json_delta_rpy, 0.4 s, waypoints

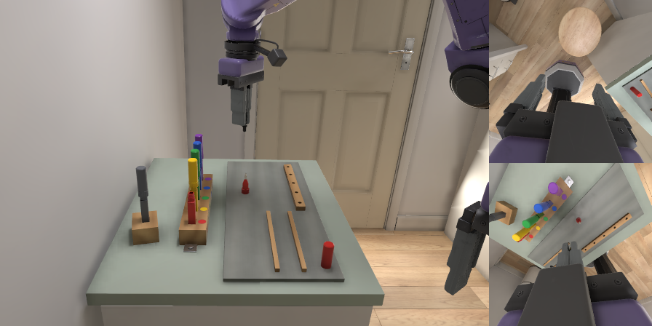R 408 -549 198, 0 0 -100, -93 -38 0, 5. L 474 -7 165, 0 0 -100, 0 -100 0, 94. Camera 834 57 421, -54 -74 -40, -82 58 3

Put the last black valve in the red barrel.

{"right": {"position": {"x": 125.8, "y": 43.9, "z": -23.2}, "rotation": {"roll": 0.0, "pitch": -0.1, "yaw": 10.9}, "grip": 0.00}, "left": {"position": {"x": 0.3, "y": 0.2, "z": -0.1}, "rotation": {"roll": 0.0, "pitch": 0.1, "yaw": 0.0}}}
